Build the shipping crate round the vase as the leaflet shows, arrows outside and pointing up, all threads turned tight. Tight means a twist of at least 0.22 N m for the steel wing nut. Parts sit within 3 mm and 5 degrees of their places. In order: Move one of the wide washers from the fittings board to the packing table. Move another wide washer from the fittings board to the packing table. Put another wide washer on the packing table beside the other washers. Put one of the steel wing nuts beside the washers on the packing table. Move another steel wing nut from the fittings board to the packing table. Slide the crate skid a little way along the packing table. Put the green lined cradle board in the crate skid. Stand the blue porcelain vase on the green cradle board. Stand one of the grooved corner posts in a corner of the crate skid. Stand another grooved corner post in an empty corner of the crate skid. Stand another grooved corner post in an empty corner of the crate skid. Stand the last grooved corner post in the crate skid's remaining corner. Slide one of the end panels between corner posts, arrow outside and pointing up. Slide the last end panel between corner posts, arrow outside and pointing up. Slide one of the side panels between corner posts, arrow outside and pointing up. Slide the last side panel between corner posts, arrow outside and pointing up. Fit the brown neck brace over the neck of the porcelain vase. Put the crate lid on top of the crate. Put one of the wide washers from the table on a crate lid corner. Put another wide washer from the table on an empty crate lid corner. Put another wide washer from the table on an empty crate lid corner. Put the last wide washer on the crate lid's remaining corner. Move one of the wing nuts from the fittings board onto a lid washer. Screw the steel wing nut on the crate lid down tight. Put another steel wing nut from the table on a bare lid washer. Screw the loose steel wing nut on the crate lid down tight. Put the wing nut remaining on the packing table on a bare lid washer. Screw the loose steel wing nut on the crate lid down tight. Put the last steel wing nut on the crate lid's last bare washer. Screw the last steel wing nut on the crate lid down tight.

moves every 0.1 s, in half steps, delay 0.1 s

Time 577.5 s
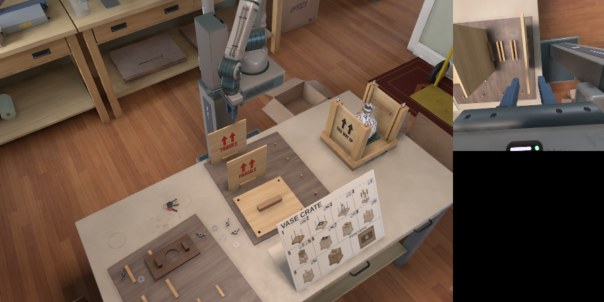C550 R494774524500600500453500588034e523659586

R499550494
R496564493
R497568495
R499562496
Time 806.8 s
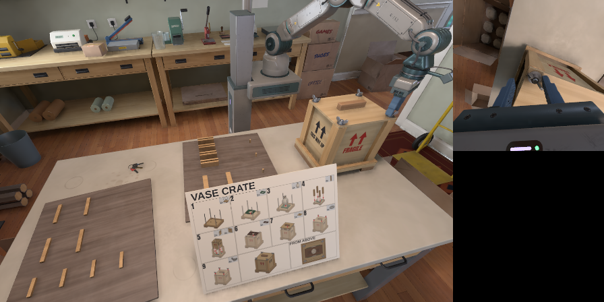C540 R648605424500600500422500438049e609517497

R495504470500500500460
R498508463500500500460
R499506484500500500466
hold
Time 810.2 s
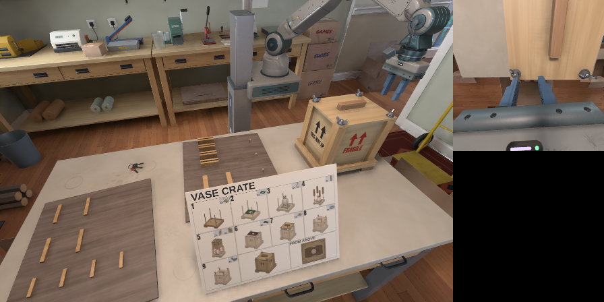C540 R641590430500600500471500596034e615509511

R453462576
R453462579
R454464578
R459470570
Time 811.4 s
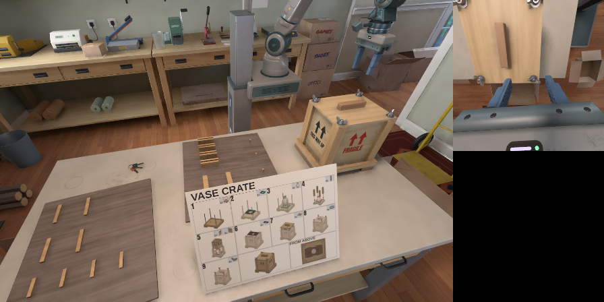C540 R627578454500600501471499596060e600491532

hold
hold
hold
hold
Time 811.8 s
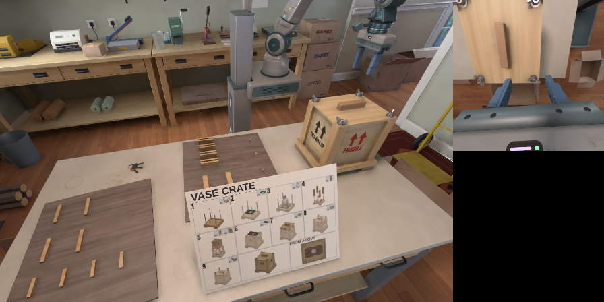C540 R627578454500600501471499596060e600491532

hold
hold
hold
hold
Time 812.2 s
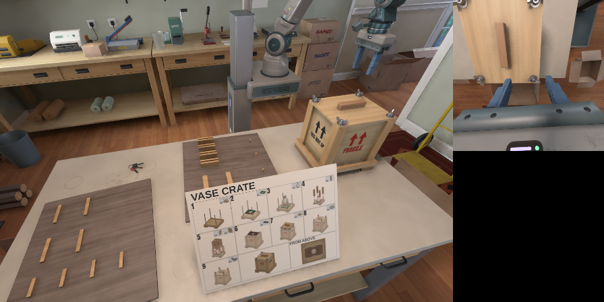C540 R627578454500600501471499596060e600491532

done
